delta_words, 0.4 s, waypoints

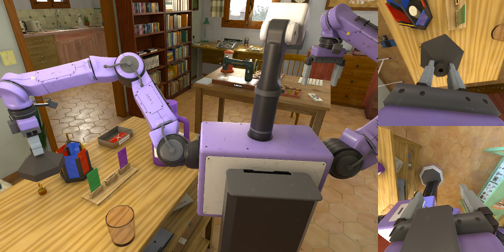R 482 258 833, 0 100 0, 100 0 -7, 94. L -506 442 651, 0 100 0, 67 0 -75, 34. Base. Camera 706, 1 47 88, 100 -1 0

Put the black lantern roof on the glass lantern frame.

R right 1 away 1 L right 2 up 64 away 84 ccw 19 close 34 B500500500
